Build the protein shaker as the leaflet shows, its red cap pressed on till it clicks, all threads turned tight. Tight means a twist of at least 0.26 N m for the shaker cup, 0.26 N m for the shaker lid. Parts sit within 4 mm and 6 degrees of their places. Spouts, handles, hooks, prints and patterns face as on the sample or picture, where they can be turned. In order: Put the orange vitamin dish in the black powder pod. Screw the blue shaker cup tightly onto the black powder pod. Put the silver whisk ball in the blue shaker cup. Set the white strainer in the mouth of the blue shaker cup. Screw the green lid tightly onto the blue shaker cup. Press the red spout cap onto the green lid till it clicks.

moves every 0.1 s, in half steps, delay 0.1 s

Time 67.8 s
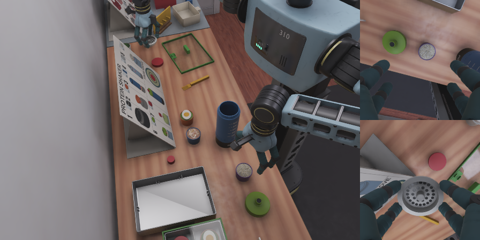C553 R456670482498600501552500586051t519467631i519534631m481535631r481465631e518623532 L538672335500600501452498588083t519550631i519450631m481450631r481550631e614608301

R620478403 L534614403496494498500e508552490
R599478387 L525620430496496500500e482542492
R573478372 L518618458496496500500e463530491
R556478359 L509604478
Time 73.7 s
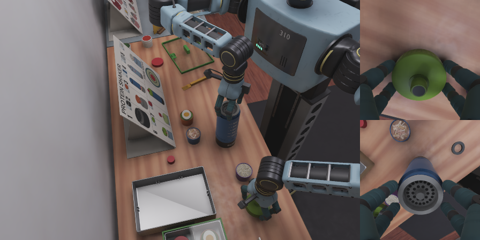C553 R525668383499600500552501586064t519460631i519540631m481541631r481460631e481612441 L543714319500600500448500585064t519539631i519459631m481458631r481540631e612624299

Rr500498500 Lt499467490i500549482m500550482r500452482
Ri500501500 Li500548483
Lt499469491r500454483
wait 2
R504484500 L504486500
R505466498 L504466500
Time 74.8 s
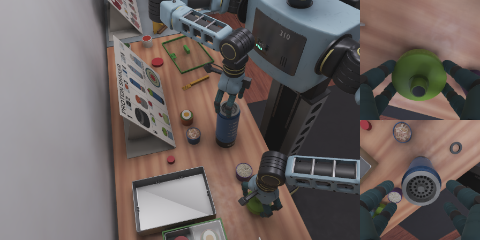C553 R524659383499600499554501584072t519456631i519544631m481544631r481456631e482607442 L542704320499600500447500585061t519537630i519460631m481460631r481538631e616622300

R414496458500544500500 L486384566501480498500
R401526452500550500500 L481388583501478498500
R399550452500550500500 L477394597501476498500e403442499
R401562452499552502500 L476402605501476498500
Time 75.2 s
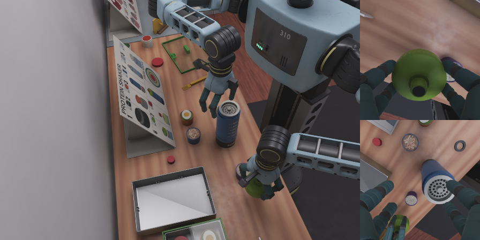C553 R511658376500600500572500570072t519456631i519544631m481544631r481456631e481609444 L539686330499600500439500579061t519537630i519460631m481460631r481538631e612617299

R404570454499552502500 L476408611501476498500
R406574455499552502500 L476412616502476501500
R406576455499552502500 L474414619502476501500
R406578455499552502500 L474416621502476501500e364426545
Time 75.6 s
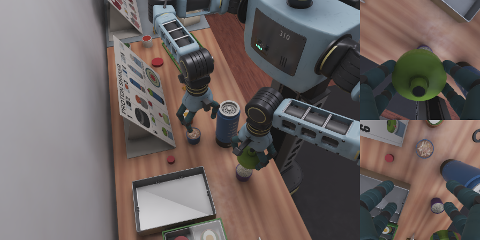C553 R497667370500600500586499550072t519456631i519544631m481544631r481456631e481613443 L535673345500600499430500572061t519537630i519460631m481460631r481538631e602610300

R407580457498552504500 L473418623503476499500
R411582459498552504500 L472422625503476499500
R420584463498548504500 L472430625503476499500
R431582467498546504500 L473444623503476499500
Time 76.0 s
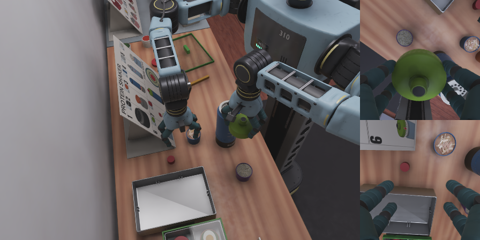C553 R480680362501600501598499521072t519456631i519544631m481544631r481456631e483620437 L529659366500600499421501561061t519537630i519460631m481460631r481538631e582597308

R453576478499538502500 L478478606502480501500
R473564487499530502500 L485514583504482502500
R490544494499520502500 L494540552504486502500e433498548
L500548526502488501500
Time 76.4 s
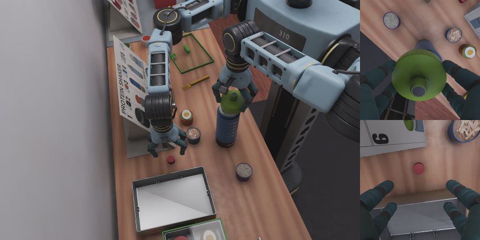C553 R472691359500600501600500501072t519456631i519544631m481544631r481456631e485625433 L525655381500600499415501552061t519537630i519460631m481460631r481538631e570592317

L502538510
hold
L504510500502498501500
L504504500
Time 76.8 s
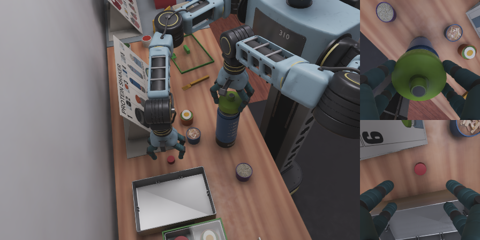C553 R472693358500600500600500498072t519456631i519544631m481544631r481456631e485626433 L525661383500600499413500549061t519537630i519460631m481460631r481538631e568593318

hold
R506502500
hold
L503504499
L503508499
L503512499
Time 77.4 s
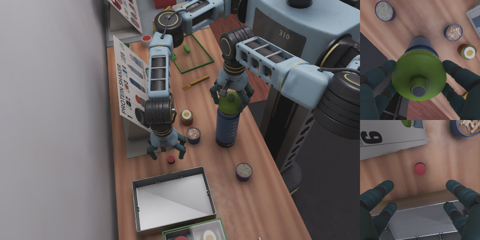C553 R472693358500600500600500498072t519456631i519544631m481544631r481456631e485626433 L525661384500600500412500548061t519537630i519460631m481460631r481538631e568593318

L503512499
L503512499
L503514499
L503514499
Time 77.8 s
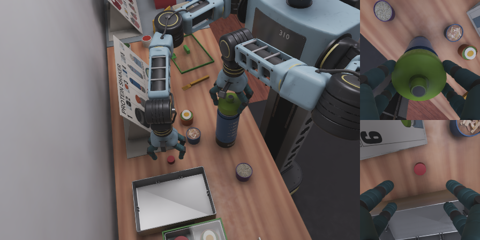C553 R472693358500600500600500498072t519456631i519544631m481544631r481456631e485626433 L525662384500600500412500548061t519537630i519460631m481460631r481538631e568593318

L504514500
L504514500
L504514500
L504514500
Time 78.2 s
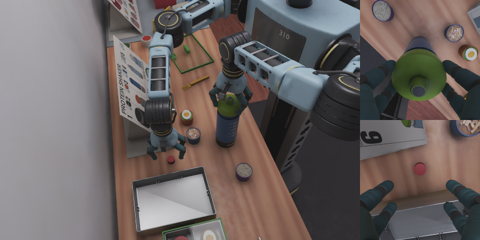C553 R472693358500600500600500498072t519456631i519544631m481544631r481456631e485626433 L524665384500600500412500548061t519537630i519460631m481460631r481538631e567594318

L504514500
L505514498
L505514498
hold
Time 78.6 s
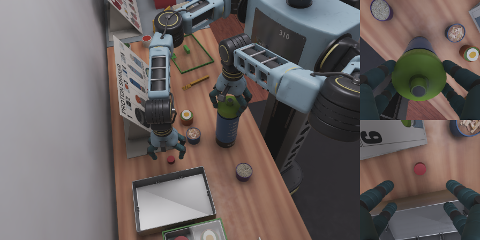C553 R472693358500600500600500498072t519456631i519544631m481544631r481456631e485626433 L525667384500600500412500548061t519537630i519460631m481460631r481538631e566595318

hold
L504504500
hold
hold
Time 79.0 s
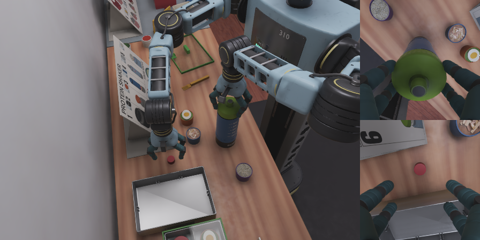C553 R472693358500600500600500498072t519456631i519544631m481544631r481456631e485626433 L525668384500600500412500548061t519537630i519460631m481460631r481538631e566595318

hold
L503504499500514500500
L503508499500540500500
L504512500500574500500
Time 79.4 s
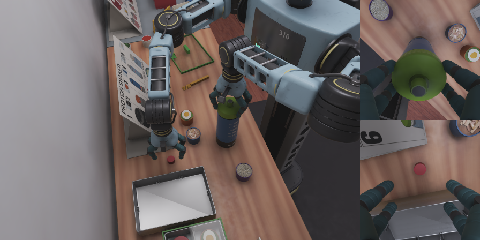C553 R472693358500600500600500498072t519456631i519544631m481544631r481456631e485626433 L525668384500600500413500549061t519537630i519460631m481460631r481538631e566596318

L504514500500602500500
L505516498500622500500
L505516498500632500500
L505512498500638500500
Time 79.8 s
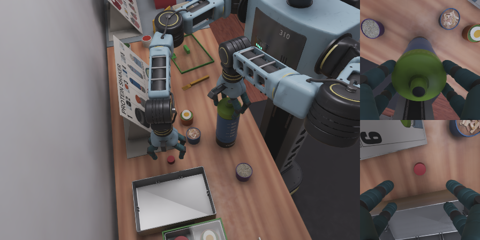C553 R472693359500600500600500498072t519456631i519544631m481544631r481456631e485626433 L525668384500600500444500583060t519537630i519460631m481460631r481538631e565599317

L507512499500640500500
L505512498500640500500
L505512498500640500500
L506510496500640500500
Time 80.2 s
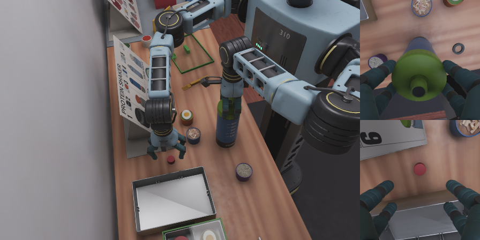C553 R472693359500600500600500498072t519456631i519544631m481544631r481456631e485626433 L525668384500600500514500599060t519537630i519460631m481460631r481538631e564603316

L506510496500640500500
L506512496500640500500
L506512496498640499500
L506510496498640499500
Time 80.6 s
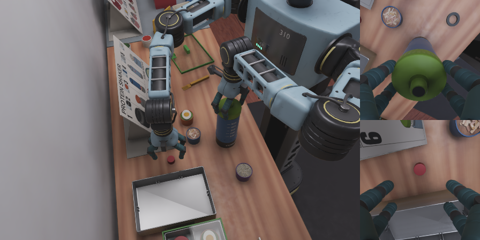C553 R472693359500600500600500498072t519456631i519544631m481544631r481456631e485626433 L525668384500600500577500563061t519537630i519460631m481460631r481538631e564607315

L504510495498640499500
L504512495500640500500
L504512495500638500500
L504510495500638500500
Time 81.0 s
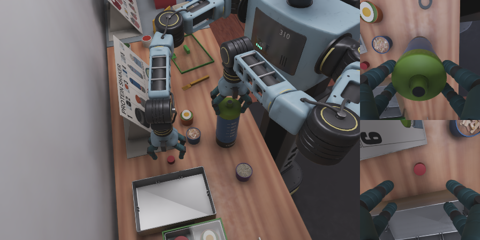C553 R472693359500600500600500498072t519456631i519544631m481544631r481456631e485626433 L525668384500600500599500485061t519537630i519460631m481460631r481538631e563611314

L502510494498640499500
L502510496498618499500
L503510497498578499500
hold
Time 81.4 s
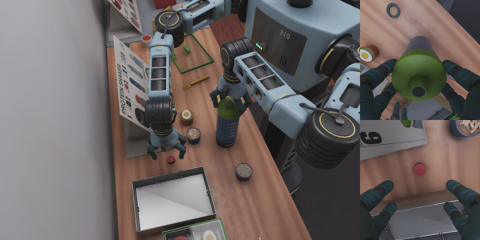C553 R472693359500600500600500498072t519456631i519544631m481544631r481456631e485626433 L525669383500600500571500430061t519537630i519460631m481460631r481538631e563613314

L503510499500516500500
hold
hold
hold
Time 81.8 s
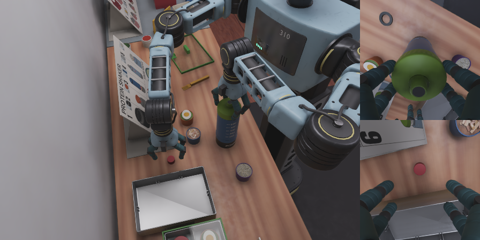C553 R472693358500600500600500498072t519456631i519544631m481544631r481456631e485626433 L525669383500600500558500418061t519537630i519460631m481460631r481538631e563614314

hold
L504504500t500484497i500526495m500527495r500475495
L503500499t500499500i500499500m500501500r500499500
Lt500502500i500498500m500498500r500502500
L505500498t500504500i500496500m500496500r500504500
Lt500511500i500491500m500491500r500510500
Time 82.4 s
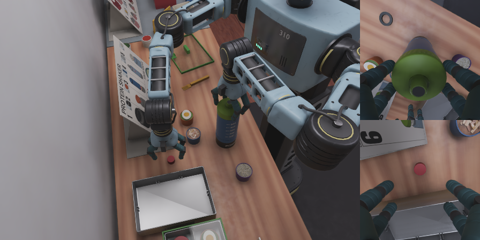C553 R472693358500600500600500498072t519456631i519544631m481544631r481456631e485626433 L525668383500600500557500418065t520539630i519458631m481457631r481540631e563614314

Lt499515500i500487500m500487500r500513500
L504500500t499509501i500493500m500493500r500509500
Lm500498500r500504500
Rt500507500i500494500m500495500r500505500 L504502500500496500500i500501500
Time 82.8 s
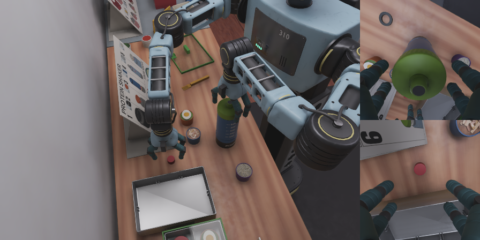C553 R472693358500600500600500498072t519456631i519544631m481544631r481456631e485626433 L525668383500600500558500418089t519553631i519448631m481447631r481551631e563614314

Rt500512500i500488500m500489500r500511500 L504502500500474500500t500499500m500501500
Rt500511500m500488500r500511500 L504502500500444500500
Rt500504500m500493500r500506500 L504502500500408500500e482488518
Rt500514497i500478495m500479495r500522495 L503502497499378502500
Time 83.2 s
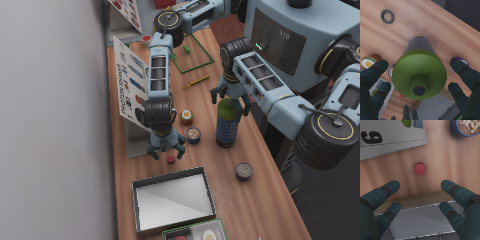C553 R472693358500600500600500498051t519467631i519534631m481534631r481466631e485626433 L525668383500600500570500429087t519552631i519448631m481448631r481552631e563613314

Rt500505500i500493499m500492499r500508499 L503502497499360502500
Rt500498500i500503500m500502500r500498500 L505502498499352502500
Rt500494502i500509502 L504502500502350501500
R504504502t500496501 L504500500502348501500e484484517
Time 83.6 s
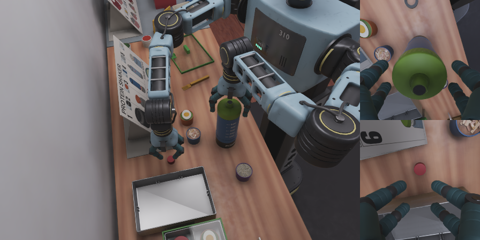C553 R472693358500600500600500498040t519471630i519527630m481527630r481473630e485626433 L525668383500600499600500494087t519552631i519448631m481448631r481552631e563611314

R504518502 L504500500502348501500
R504538502 L505502498500348500500
R504562502 L505502498499348502500
R504580502 L504502500499348502500e487478516
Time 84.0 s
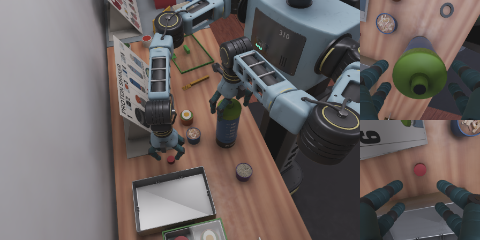C553 R472696358500600500600500498046t519469631i519531631m481531631r481469631e485628432 L525668383500600500573500568087t519552631i519448631m481448631r481552631e564608314

R506588502 L504502500499348502500
R506584502 L504502500502348501500
R506572502497500501500 L503500499502348501500
R506558502 L503502497502348501500
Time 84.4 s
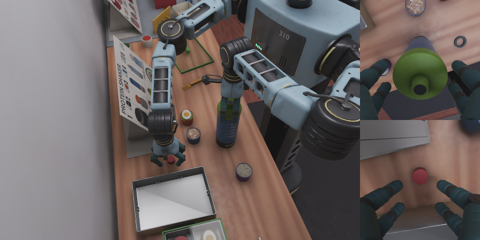C553 R472709359500600501600500498046t519469631i519531631m481531631r481469631e487635431 L525668383500600500500500600087t519552631i519448631m481448631r481552631e565604315

R506536502 L505502498500348500500e485476522
L505502498500348500500
L504502500500348500500
R506504502 L504500500499348502500
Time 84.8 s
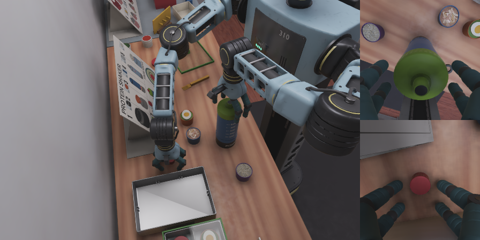C553 R472715359500600500600500498046t519469631i519531631m481531631r481469631e488637430 L525668383500600500435500576087t519552631i519448631m481448631r481552631e565601316

L504502500500348500500
L504502500500348500500e485474526
L504502500500348500500
L504502500500348500500
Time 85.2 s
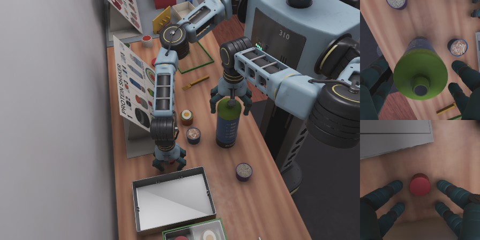C553 R472715359500600499600500498046t519469631i519531631m481531631r481469631e488637430 L525668383500600500400500494087t519552631i519448631m481448631r481552631e566596318

L503500497500348500500
L503500497500348500500
L503500497499348502500
L505502498499352502500e487470531
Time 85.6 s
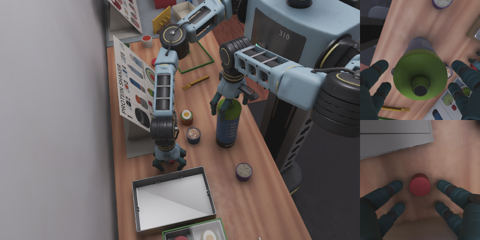C553 R472715359500600499600500498046t519469631i519531631m481531631r481469631e488637430 L525668383500600500436500423087t519552631i519448631m481448631r481552631e567591320

L504502500499374502500
L504502500502402501500
L504502500502438501500
hold
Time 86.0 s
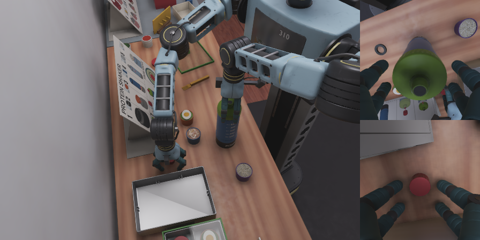C553 R472715359500600499600500498046t519469631i519531631m481531631r481469631e488637430 L525668383500600500496500400087t519552631i519448631m481448631r481552631e568587322

hold
hold
hold
hold
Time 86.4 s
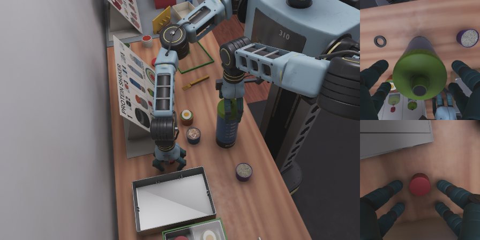C553 R472715359500600499600500498046t519469631i519531631m481531631r481469631e488637430 L525668383500600500505500400087t519552631i519448631m481448631r481552631e568587322

hold
hold
R504498502
R503498503
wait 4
Lt500488500i500512500m500512500r500488500
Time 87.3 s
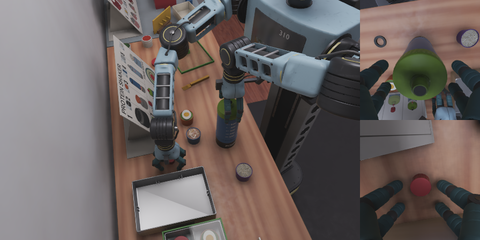C553 R472715359500600499600500498046t519469631i519531631m481531631r481469631e488637431 L525668383500600500505500400087t519552631i519448631m481448631r481552631e568587322

hold
Lt500488500i500511500m500512500r500488500
Lt500488500i500511500m500512500r500488500
Lt500495500i500508500m500508500r500492500
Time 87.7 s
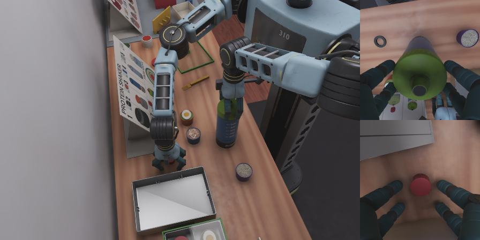C553 R472715359500600499600500498046t519469631i519531631m481531631r481469631e488637431 L525668383500600500505500400064t519539631i519458631m481458631r481540631e568587322

Lt500483497i500528495m500527495r500474495
Lt500472493i500545487m500545487r500457487
Lt500468491i500549482m500549482r500452483
Li500549482
Lr500454483
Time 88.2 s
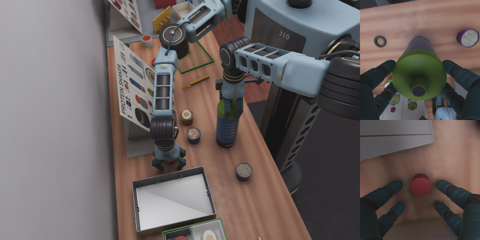C553 R472715359500600499600500498046t519469631i519531631m481531631r481469631e488637431 L525668383500600500505500400061t520537631i519460631m481460631r481538631e568587322

Lt499470492
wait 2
L505504498500514500500
L503508497500540500500
L503514497500574500500
L503520497498608499500
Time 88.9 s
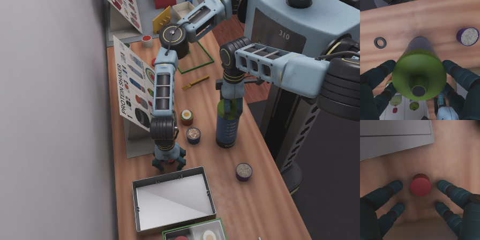C553 R472715359500600499600500498046t519469631i519531631m481531631r481469631e488637431 L525668383500600500499500400061t519537631i519460631m481460631r481538631e568587322

L505522498498632499500
L507520499498646499500
L507518499498650499500
L507518499498652499500
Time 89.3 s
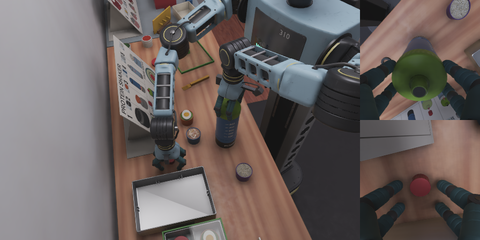C553 R472715359500600499600500498046t519469631i519531631m481531631r481469631e488637431 L525669383500600500433500426061t519537631i519460631m481460631r481539631e567593319

L507518499498652499500
L507518499498654499500
L507516499498654499500
L507516499500654500500
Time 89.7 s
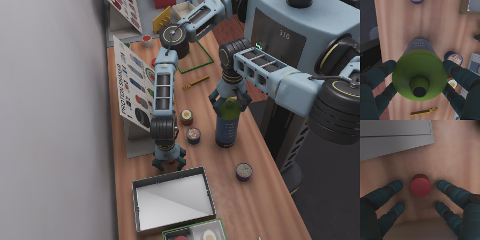C553 R472715359500600499600500498046t519469631i519531631m481531631r481469631e488637431 L524669383500600500401500487061t519538631i519460631m481461631r481539631e566597317

L507518499500654500500
L508518497500654500500
L508516497500652500500
L508516497500652500500
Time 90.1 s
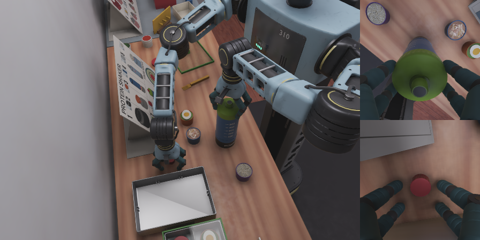C553 R472715359500600499600500498046t519469631i519531631m481531631r481469631e488637431 L524669384500600500423500564061t519538631i519460631m481461631r481539631e565602316

L507518499500652500500
L508518497500654500500
L507516499500654500500
L508516497500654500500
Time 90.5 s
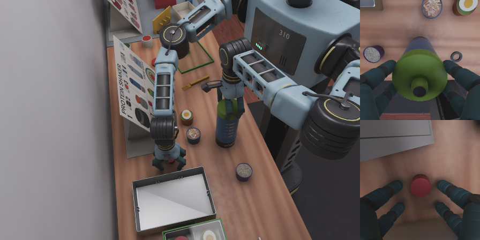C553 R472715359500600499600500498046t519469631i519531631m481531631r481469631e488637431 L525669384500600500493500600061t519538631i519460631m481461631r481539631e564606315

L508518497500654500500
L506518496500654500500
L506516496498654499500
L506516496498652499500
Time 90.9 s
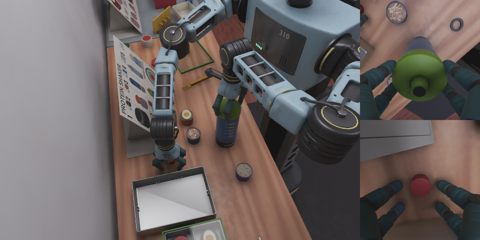C553 R472715359500600499600500498046t519469631i519531631m481531631r481469631e488637431 L525669384499600500575500566061t519538631i519460631m481461631r481539631e563610314

L506516496498652499500
L506518496499652497500
L506518496501642498500
L506518496501620498500
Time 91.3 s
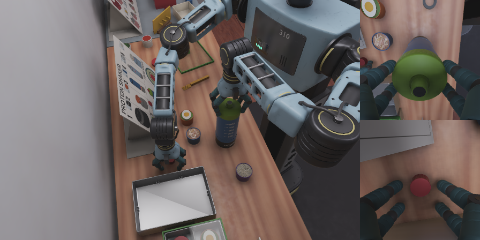C553 R472715359500600499600500498046t519469631i519531631m481531631r481469631e488637431 L525669384500600500600500491061t519537631i519460631m481461631r481539631e563613314

L506516496500598500500
L505518498500578500500
L504518500500562500500
L504516500500546500500
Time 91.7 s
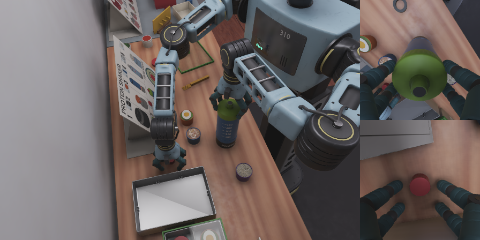C553 R472715359500600499600500498046t519469631i519531631m481531631r481469631e488637431 L525669383499600500582501443061t520537631i519460631m481461631r481539631e563615314

L504516500501532498500
L504516500501520498500
hold
hold
